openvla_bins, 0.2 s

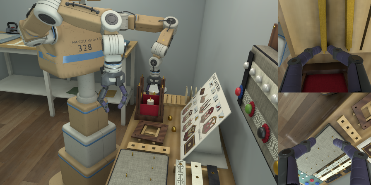R -95 55 839, -4 90 44, 83 -21 51, 36, tips 0 -26 146, 0 26 146. L 88 31 1399, -4 90 43, 99 10 -13, 12, tips 0 14 146, 0 -14 146. Base. Camera 668, 3 -90 -43

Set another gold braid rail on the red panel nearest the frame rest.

128 128 128 128 128 128 72 128 128 128 128 128 128 129 116 123 129 129 128 24 128 128 128 128 127 128 128 128 128
